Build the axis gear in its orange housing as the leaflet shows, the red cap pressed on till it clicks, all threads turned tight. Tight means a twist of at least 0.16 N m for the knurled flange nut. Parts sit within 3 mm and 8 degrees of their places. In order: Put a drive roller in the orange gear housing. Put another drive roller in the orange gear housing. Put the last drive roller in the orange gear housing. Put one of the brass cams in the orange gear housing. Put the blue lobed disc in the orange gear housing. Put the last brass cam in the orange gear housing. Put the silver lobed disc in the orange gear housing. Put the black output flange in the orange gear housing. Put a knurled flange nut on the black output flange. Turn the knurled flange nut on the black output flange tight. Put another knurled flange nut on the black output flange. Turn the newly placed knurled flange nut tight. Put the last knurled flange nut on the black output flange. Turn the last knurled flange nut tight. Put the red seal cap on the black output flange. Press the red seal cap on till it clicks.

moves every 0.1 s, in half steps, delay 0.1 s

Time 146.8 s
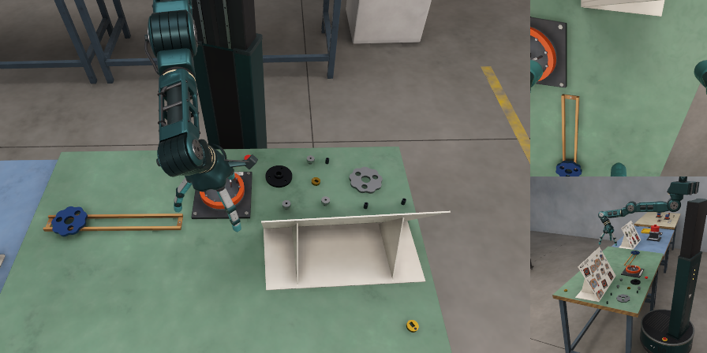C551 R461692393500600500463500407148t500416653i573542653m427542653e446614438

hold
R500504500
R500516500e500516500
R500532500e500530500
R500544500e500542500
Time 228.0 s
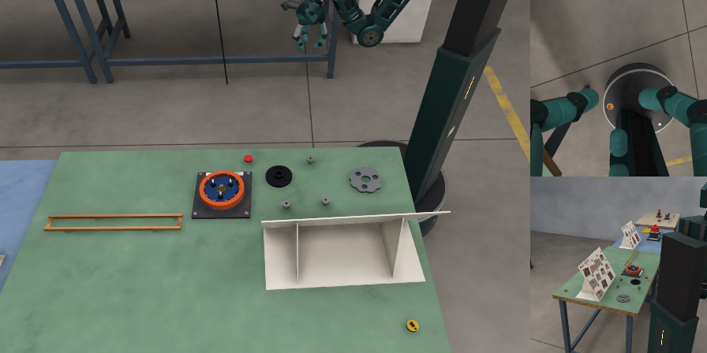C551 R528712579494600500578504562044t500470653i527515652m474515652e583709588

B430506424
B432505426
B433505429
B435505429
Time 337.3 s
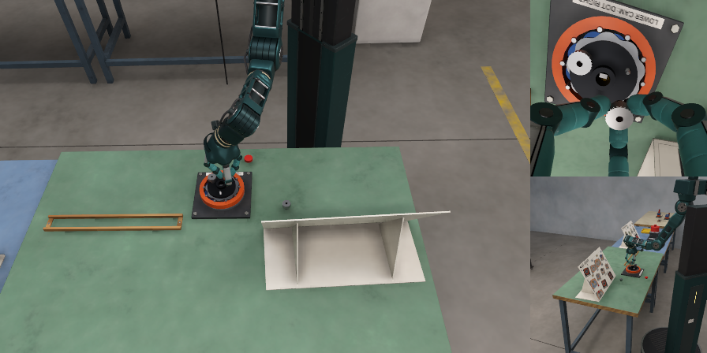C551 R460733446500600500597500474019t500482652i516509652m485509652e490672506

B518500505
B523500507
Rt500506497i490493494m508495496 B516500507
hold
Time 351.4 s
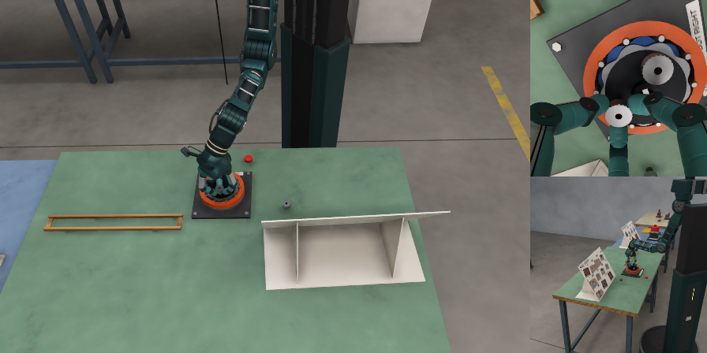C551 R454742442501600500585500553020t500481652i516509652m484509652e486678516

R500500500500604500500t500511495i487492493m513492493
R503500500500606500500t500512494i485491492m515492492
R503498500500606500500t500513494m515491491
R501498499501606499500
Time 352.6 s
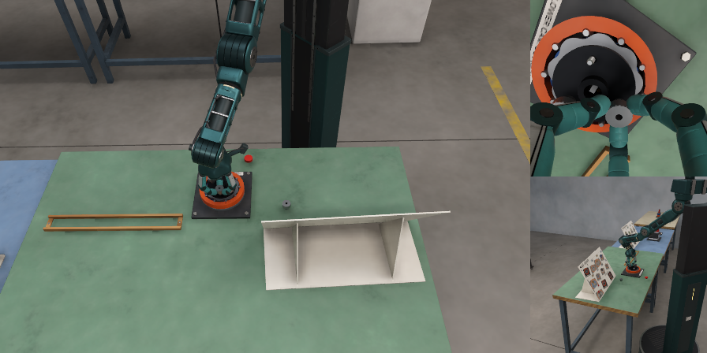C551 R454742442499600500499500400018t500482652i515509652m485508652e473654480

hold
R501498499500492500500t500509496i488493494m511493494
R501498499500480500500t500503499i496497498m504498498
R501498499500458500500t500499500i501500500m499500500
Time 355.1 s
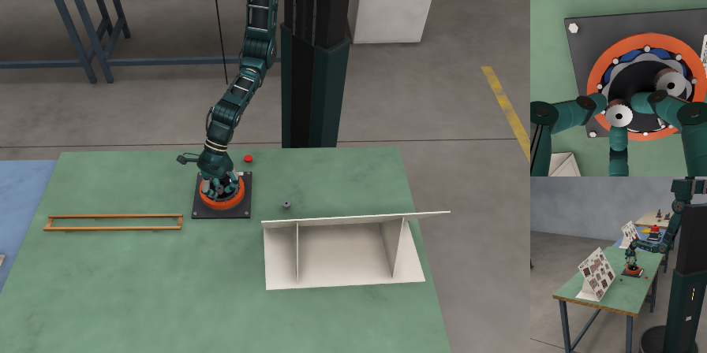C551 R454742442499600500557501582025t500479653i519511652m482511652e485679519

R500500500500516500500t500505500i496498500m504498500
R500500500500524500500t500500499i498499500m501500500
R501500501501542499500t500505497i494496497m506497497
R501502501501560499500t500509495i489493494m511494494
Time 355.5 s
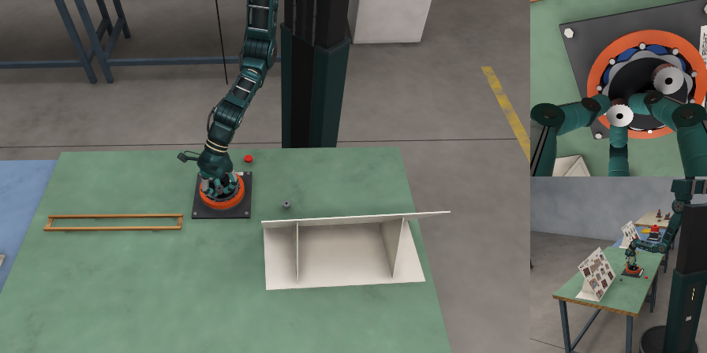C551 R454742441499600500564501577021t500482653i517510653m484509653e486679518

R501502501500580500500t500511496
R501500501500598500500t500511495i487493493m512493493
R501500501500606500500i489493494m511494494
R503500500500606500500t500512495i487492493m512493493
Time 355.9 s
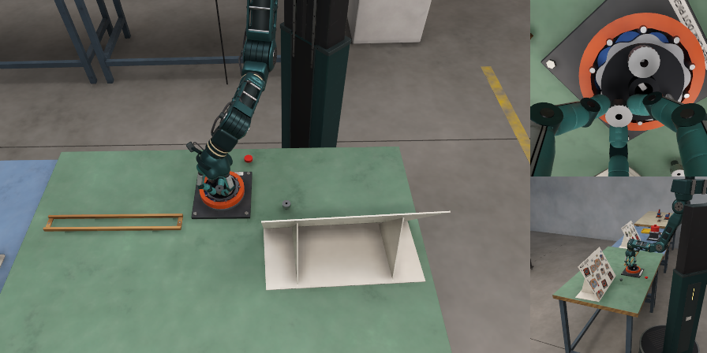C551 R454742442500600500596500527019t500482652i516509652m485509652e486676511

R503500500500604500500t500513494i486491492m514492492
R501500499501604499500i485491491m515491492
R501498499501606499500
R501498499500606497500m514491492
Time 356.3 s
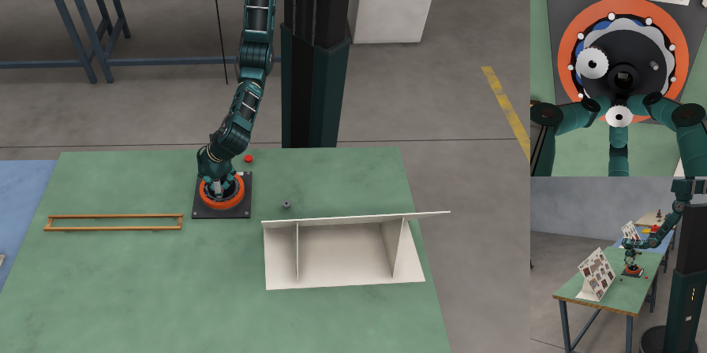C551 R454742442499600499587500451018t500482652i515509652m485509652e483669496

R501498499500606497500
R501498499500602497500
R501498499500586497500
R501498499500564497500
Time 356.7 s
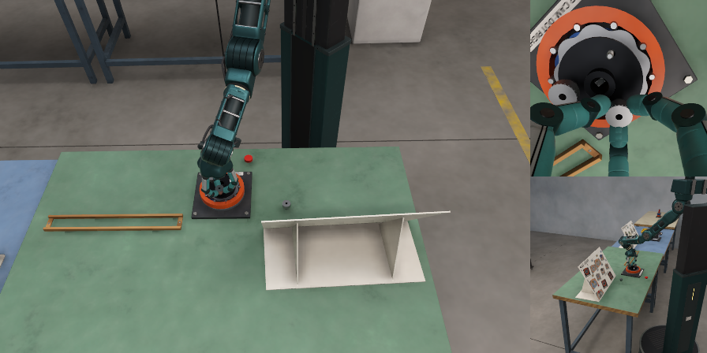C551 R454742442499600500527500404018t500482652i515509652m485509652e476658483

R501498499500536500500t500511495i488492493m512492493
R501498499500512500500t500509496i490493495m510494495
Ri490493495
Rt500510495i489493494m511493494
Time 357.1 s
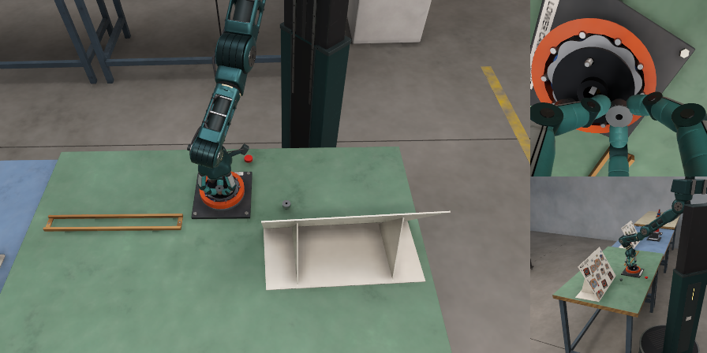C551 R454742442499600500496500400019t500482652i515509652m485509652e472653479

Rt500508496i491494495m509494495
R501498499499492499500t500503499i497498499m503498499
R501498499499482499500t500499500i501500500m499500500
R501500499500458500500t500499500i501501500m499501500
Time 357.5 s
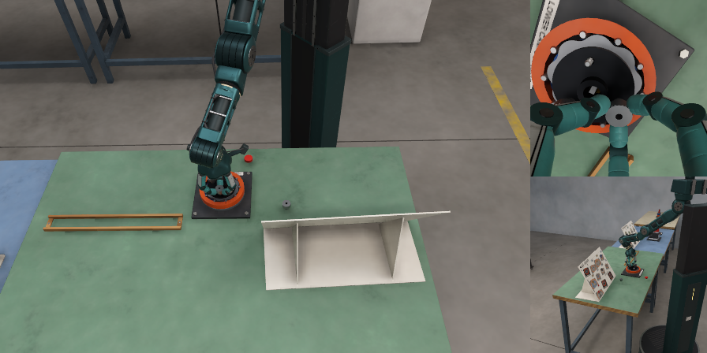C551 R454742442500600500499500400019t500482652i516509652m485509652e472653480

R501500499500434500500t500498500i502501500m498501500
R501500499500414500500t500498500i502501500
R501500501499400501500t500497500i503502500m497502500
R500502503500394503500t500497500
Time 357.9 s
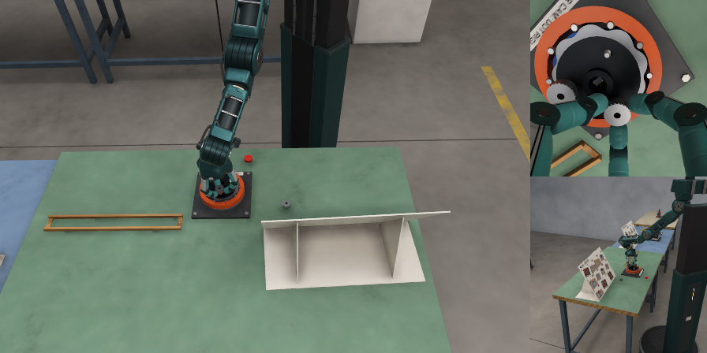C551 R454742441501600500543499410024t500479653i518510652m483510652e478660485

R500502503500394503500t500498499
R501500501500394500500i501501500
R501500501500392500500
R499500501499392501500
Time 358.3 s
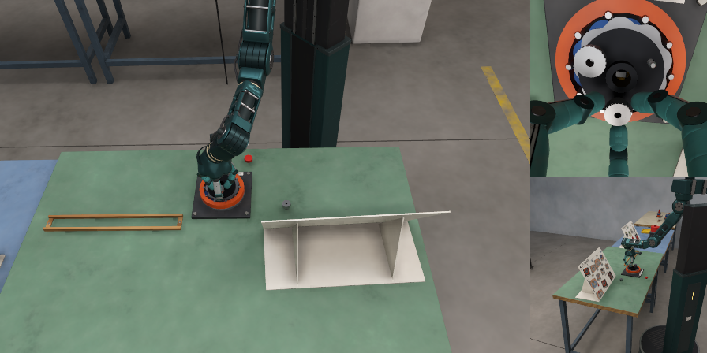C551 R454742441501600500595499468030t500476652i520511652m480512653e484671499

R500502503499394501500m499500500
R500502503499394501500t500500501
R499500501500396500500i501500500
R500500500500414500500
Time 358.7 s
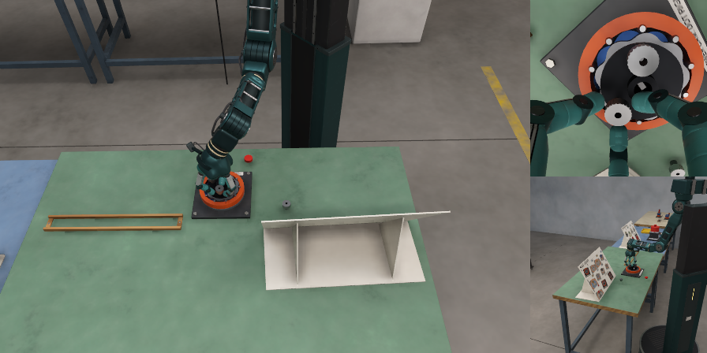C551 R454742442500600500589500546031t500476652i520512652m479512653e486677513

R500502500497436500500
R500502500497464500500
hold
R500500500500498500500
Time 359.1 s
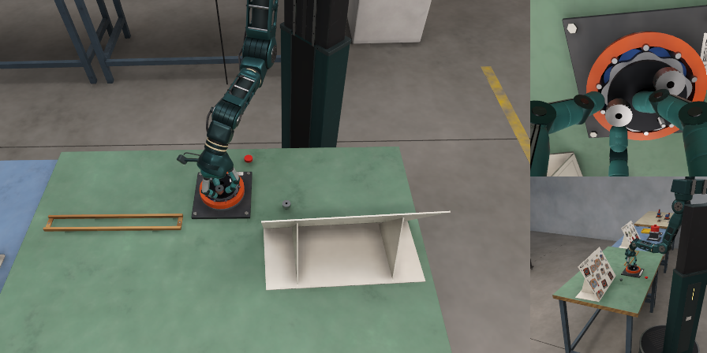C551 R454742442499600499556501583031t500476653i521512652m479512653e485679519

hold
hold
R500500500501502499500t500504500i498499500m503498500
R500500500501504499500t500506500i496498500m505497500
R500500500500506500500t500506500
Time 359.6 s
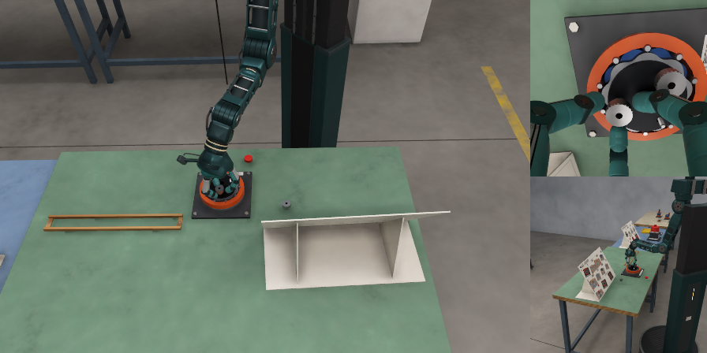C551 R454742442500600500556500583031t500476653i521512652m480512653e485679519

R500500500500510500500t500506500i496498500m505497500
R500500500500516500500t500506500i496498500m505497500
R500500500500524500500t500501499i496497500m501500499
R500500503500540500500t500506497i494496497m506496497
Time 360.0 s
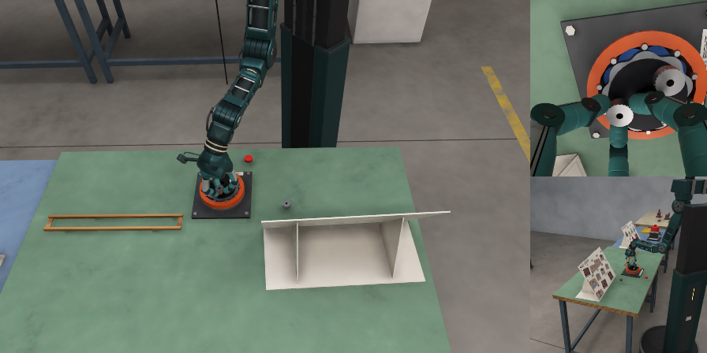C551 R454742441500600500562500578021t500482654i517510653m484509653e485679518

R500500503500560500500t500510495i489494494m511494494
R501500501500580500500t500512495i489493493m513493493
R501500501501596499500i488493493
R501500501501604499500t500512494i487492492m514492492
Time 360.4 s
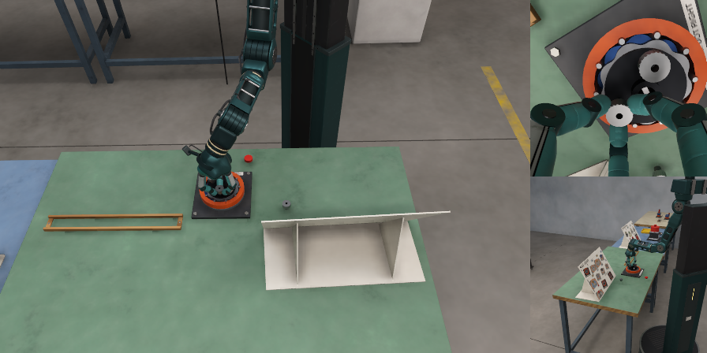C551 R454742442500600499589500545019t500483653i516509652m485509653e486678514

R501500501500606500500t500514493i485491491m515491491
R503498500500606500500m516491491
R503498500501606499500
R503498500501606499500
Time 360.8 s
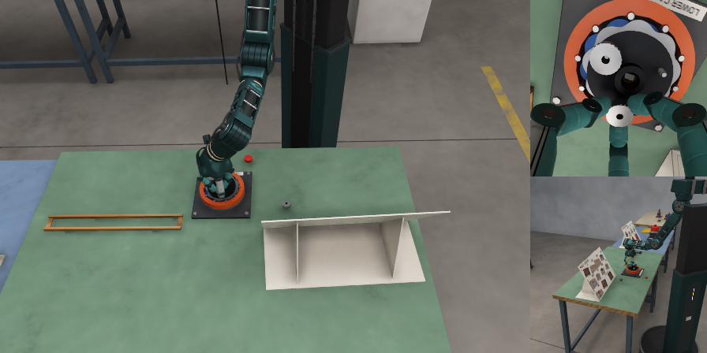C551 R454742442500600499595500469018t500483653i516509652m485508652e484672500

R503498500501606499500
R504498499500606497500
R504498499500602497500
R504498499500586497500
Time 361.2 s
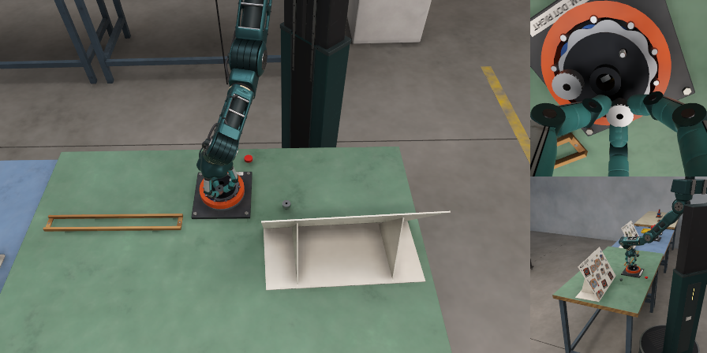C551 R453742442499600499544500410018t500483653i517510652m486508652e478661486

R504498499500564497500
R504498499500534497500
R503498497499512499500t500512494i486491492m514492492
R503498497499502499500t500513493i484490491m515491491
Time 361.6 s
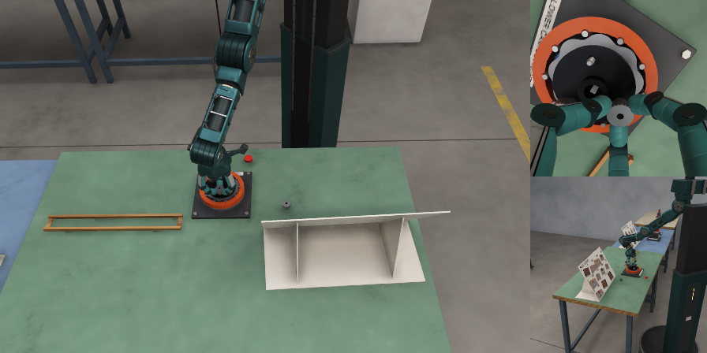C551 R454742442499600500497500400018t500484652i516509652m486508652e472653479

hold
Rt500513494
R503498497499498499500t500510496i488493494m512493494
R503498497499492499500t500503499i496497498m504498498
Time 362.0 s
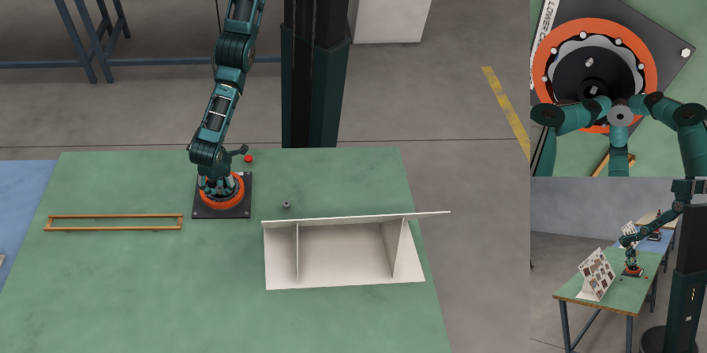C551 R454742442499600500496500400018t500484652i516509652m486508652e472652479

R503498497499480499500t500499500i501500500m499500500
R503498497499458499500i501501500m499501500
R503500497500434500500t500499500i502501500m499501500
R503500497499412501500t500498499m499501499
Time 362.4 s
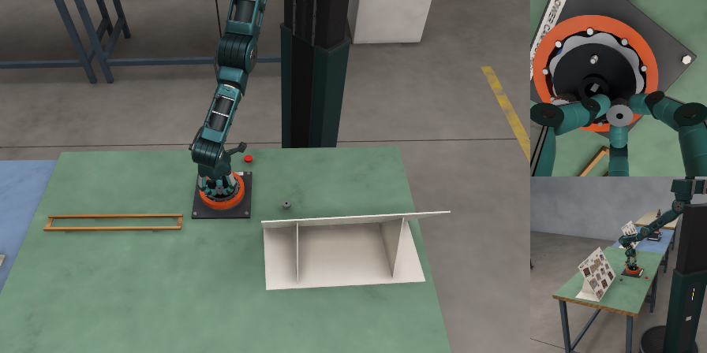C551 R454742442500600500512500401022t500481653i517510652m483510653e474655481

R501500499499396501500t500495499i504502500m496502499
R500500500500392500500t500495499
R500500500500392500500t500496499i502501500
R499500501499392501500t500498500
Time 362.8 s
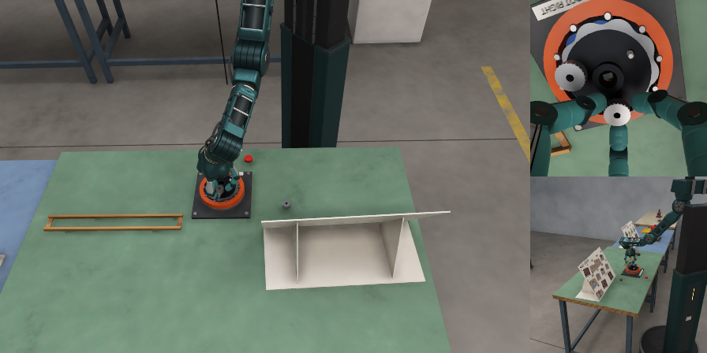C551 R454742441500600500574500433029t500477652i520512652m481511652e481666491

R500502503499392501500t500500501
R501502501499394501500
R501500501499394501500t500501500
R499500501499394501500
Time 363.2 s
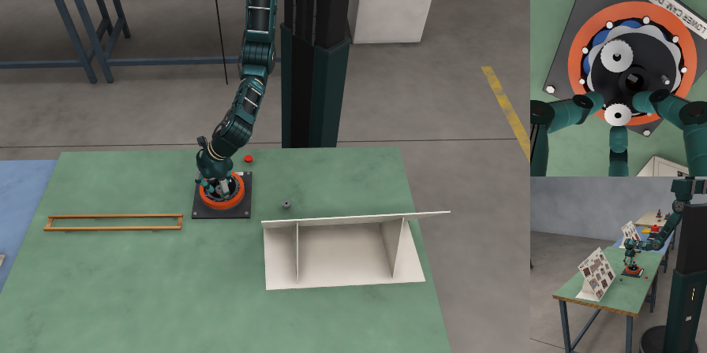C551 R454742442500600500600500508032t500475653i521512652m479512652e485675507

R499500501500396500500
R499500501500412500500
R499500499497436500500
R499500499497466500500
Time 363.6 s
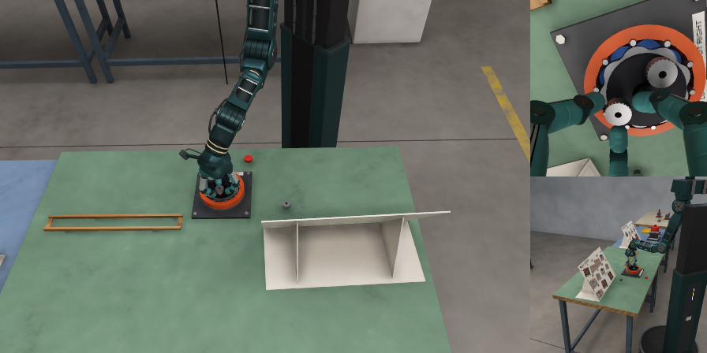C551 R454742442500600501568500573031t500476652i521512652m479512652e486679517

hold
R501500501500498500500
hold
hold
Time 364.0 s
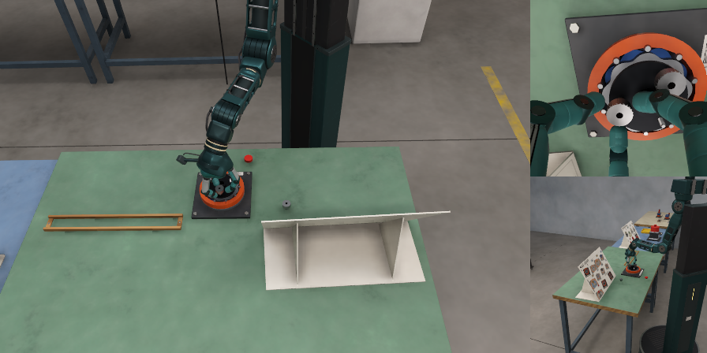C551 R454742442499600500556501583031t500476652i521512652m479512652e485679519

R500502500500502500500t500502500i498499500m502499500
R500502500500504500500t500504500i496498500m503498500
R500500500500506500500t500504500
R500498500500508500500t500504500i496498500m503498500
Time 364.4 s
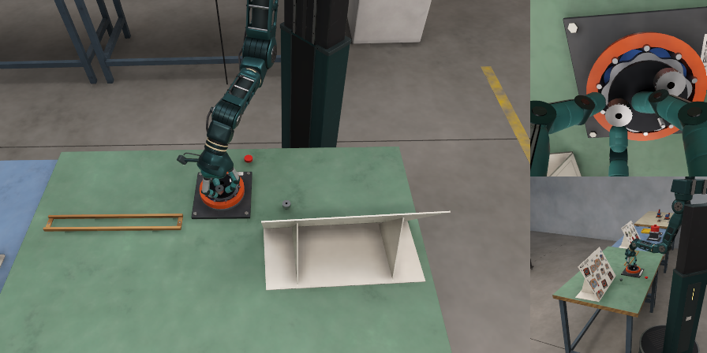C551 R454742442499600500557501582028t500478652i520511652m480511652e485679519

R500498500500514500500t500504500i496498500m504498500
R500500500500524500500t500504500i496498500
R500500500501542499500t500499500i500500499m504498500
R500500500501560499500t500503498i495497497m503498498
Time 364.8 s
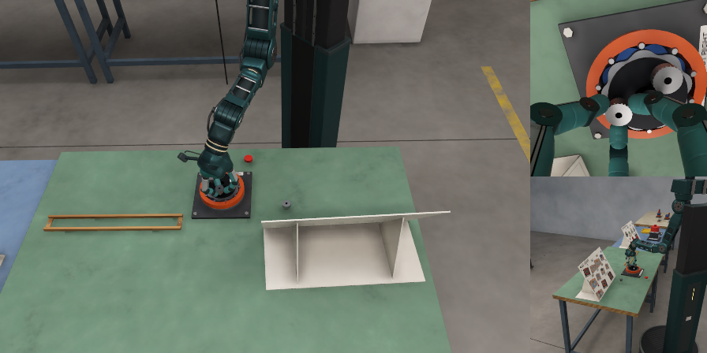C551 R454742442499600500566501575021t500481653i517510653m483510652e486679518

R501502501500580500500t500508496i489494494m509495495
R500500500500598500500t500514494i484491492m514492492
R500500500500604500500t500514494m514492492
R500500500500606500500i485491492
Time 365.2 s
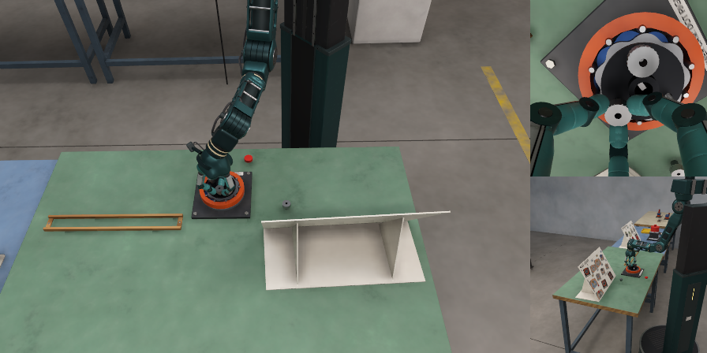C551 R454742442500600500596500527019t500481652i515509652m485509652e486676511

R501500499500606500500
R501500499501606499500
R501498499501604499500
R501498499501604499500
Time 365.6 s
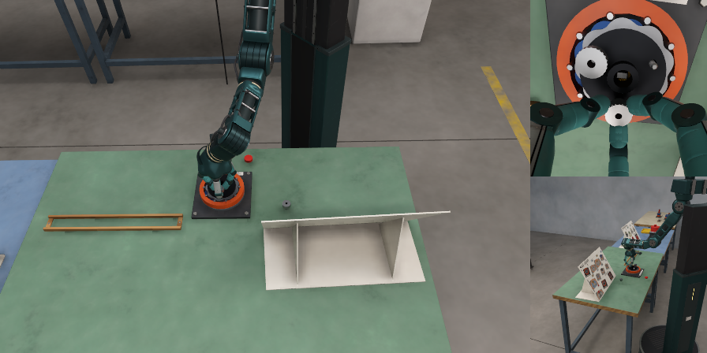C551 R454742442500600499587500450018t500482652i515509652m485509651e483669496

R501500499500606500500
R500498500499602499500
R500498500499586499500
R500498500501564499500
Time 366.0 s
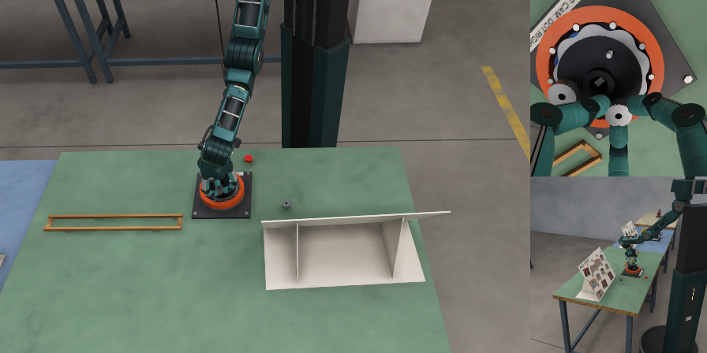C551 R454742442499600499527500404018t500482652i515509652m485509651e476658483

R501498499501534499500
R501498499499512499500
Ri486490492m513491492
Ri486490492m513491492
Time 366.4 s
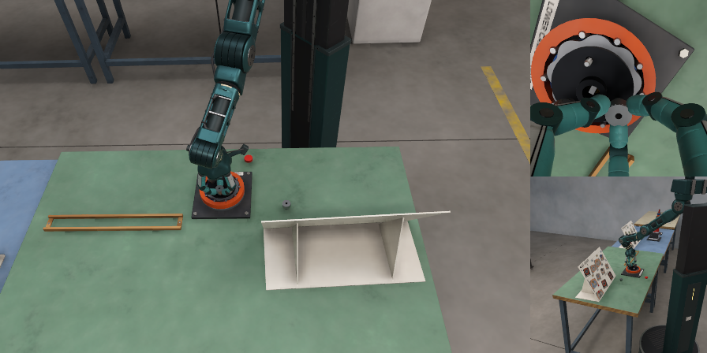C551 R454742442500600500496500400018t500482652i515509652m485509651e472652479

R501498499500498500500t500510495i489493494m510493494
R501498499500492500500t500503498i496497498m504498498
R501498499500482500500t500499500i501500500m499500500
R503500500500458500500t500499500i501501500
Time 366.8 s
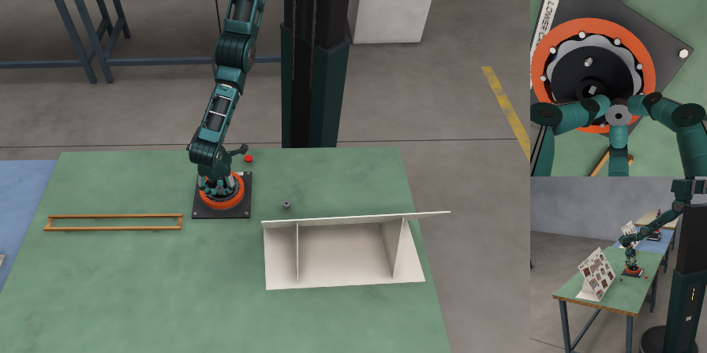C551 R454742442500600500498500400019t500481652i515509652m485509652e472653479

R503500500500434500500t500498500i502501500m499501500
R500500500499412501500t500498500i502501500m498501500
R500500500499398501500t500497500i503502500m498501500
R500500503500394503500m498501500
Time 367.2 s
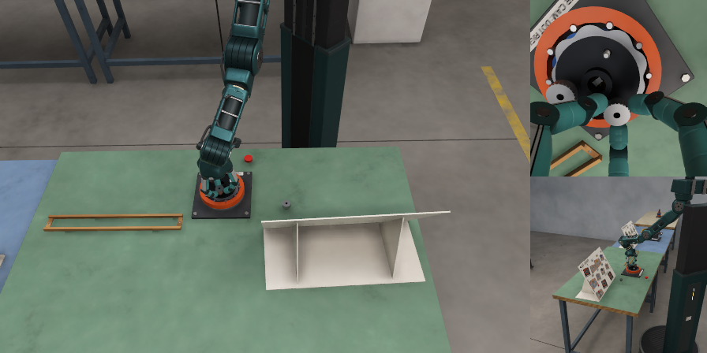C551 R454742441501600499543499410024t500479652i517510652m483510652e478660485

R500500503500394503500
R500502503501392501500
R500502500500392500500i501501500m499501500
R500500500499394501500m498501500
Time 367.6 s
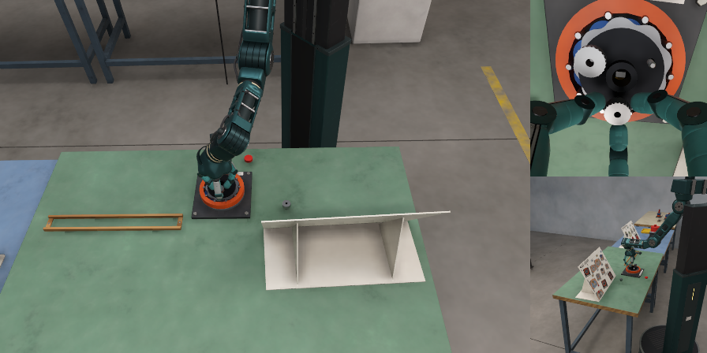C551 R454742442500600500595500468028t500477652i519511652m481511652e484671499

R500500503499394501500t500499500
R500500503500392500500
R499500501500396500500
R497500500497414500500
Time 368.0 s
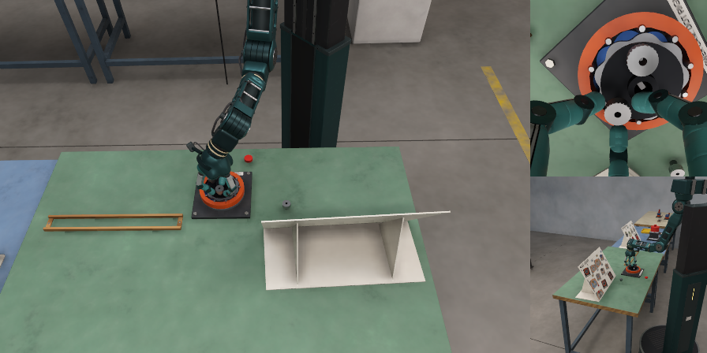C551 R454742442500600501589500546031t500476652i520512652m479512652e486677513

R499502501497436500500
R500502500499464501500
R500500500500488500500
R500500500
